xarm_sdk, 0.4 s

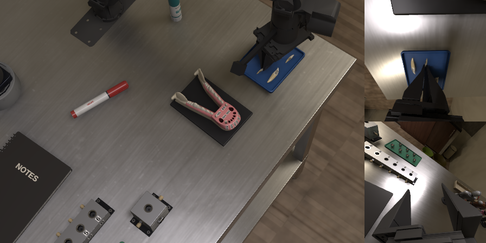R 275 -311 130, 86 8 -51, 41 -70 58, 75. L 436 383 17, 0 0 -100, -96 26 0, 4. Camera 749 -150 1166, -30 26 -92, 78 62 -8
right.set_servo_cartesian([274.8, -310.7, 129.5, 131.0, -39.7, 66.6])
right.set_gripper_position(850)
left.set_servo_cartesian([435.8, 382.8, 16.9, -179.9, -0.1, -105.3])
left.set_gripper_position(44)

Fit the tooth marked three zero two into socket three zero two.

right.set_servo_cartesian([274.8, -310.5, 129.5, 131.0, -39.7, 66.6])
left.set_servo_cartesian([435.9, 382.3, 19.7, -180.1, -0.2, -102.2])
left.set_gripper_position(33)
